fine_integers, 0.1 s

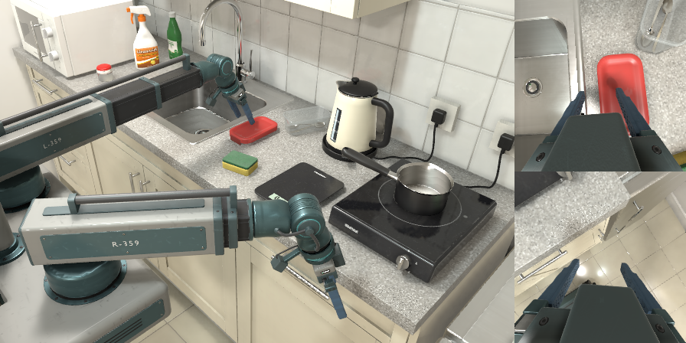R 437 -475 39, 27 -21 -94, -62 -79 0, 80. L 819 226 47, 42 -1 -91, 0 -100 1, 60. Camera -142 -827 813, 57 59 -57, 72 -69 1
43672,-47500,3873,28229,-9730,4943,8000,81944,22552,4677,30547,56,6800,5958

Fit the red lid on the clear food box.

43637,-47465,3377,28224,-9730,4954,8000,81937,22526,4273,30531,54,6852,5958
